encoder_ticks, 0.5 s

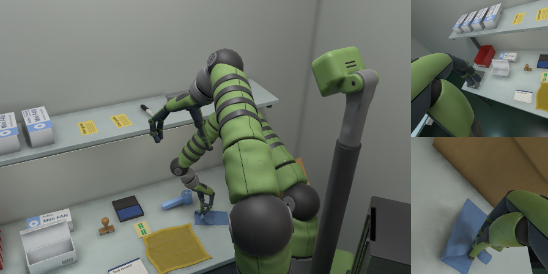R joints 35 49 12 98 -49 70 165, 471 -468 49, -2 19 -98, -90 -44 -6, 0, tips 16 31 147, 15 48 143, 6 35 70. L joints -61 4 4 90 -42 86 61, 362 -13 708, 0 0 -100, -100 0 0, 118, tips 15 27 141, 23 -110 144, 6 -110 144. Torso joints 533. Camera 14 813 1283, 28 -80 -53, -94 -34 1
2443,2607,2185,3164,1490,2841,3922,0,16,31,147,15,48,143,6,35,70,1357,2094,2091,3070,1573,3031,2737,118,15,27,141,23,-110,144,6,-110,144,533

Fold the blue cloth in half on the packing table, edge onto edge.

2442,2635,2177,3134,1486,2838,3917,0,15,35,147,16,45,142,7,35,71,1357,2094,2091,3071,1573,3031,2737,118,15,27,141,23,-110,144,6,-110,144,533
